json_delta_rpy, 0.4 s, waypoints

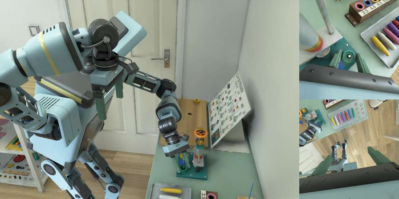R 328 -281 509, 0 0 -100, 0 -100 0, 110. L 515 -18 32, 47 -43 -77, -67 -74 0, 44. Base. Camera 633 -846 904, -27 81 -52, 95 30 -2

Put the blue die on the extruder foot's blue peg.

{"right": {"position": {"x": 0.1, "y": 0.5, "z": -0.2}, "rotation": {"roll": 0.0, "pitch": 0.0, "yaw": -0.1}}, "left": {"position": {"x": -8.1, "y": 5.8, "z": 12.0}, "rotation": {"roll": 0.0, "pitch": 0.2, "yaw": 0.0}}, "base": {"forward": 0.1, "left": -0.3, "turn_left": 0.0}}
